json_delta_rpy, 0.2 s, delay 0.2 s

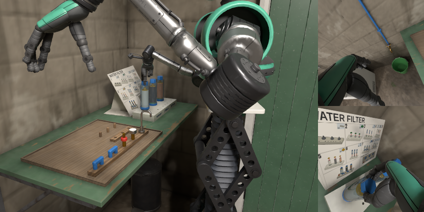R 378 -556 222, 1 -1 -100, 20 -98 1, 34, tips 14 21 124, 24 69 125, 6 70 125, -10 43 56, -22 42 51. L 418 426 462, 0 0 -100, -100 0 0, 96, tips 15 12 123, 21 -106 124, 4 -106 125, -13 -107 122, -28 -104 102. Base. Camera 173 944 542, 7 -95 -30, -100 -8 1

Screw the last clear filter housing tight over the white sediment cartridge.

{"right": {"position": {"x": -1.5, "y": 0.1, "z": -0.9}, "rotation": {"roll": 0.5, "pitch": 0.2, "yaw": 19.1}, "grip": 0.45, "thumb": {"thumb_x": -0.2, "thumb_y": -3.8, "thumb_z": 0.1}, "index": {"index_x": 0.1, "index_y": 7.4, "index_z": 0.1}, "middle": {"middle_x": 0.0, "middle_y": 6.2, "middle_z": 0.1}, "ring": {"ring_x": 0.1, "ring_y": -1.2, "ring_z": 2.3}, "little": {"little_x": -0.4, "little_y": -1.0, "little_z": 1.0}}}
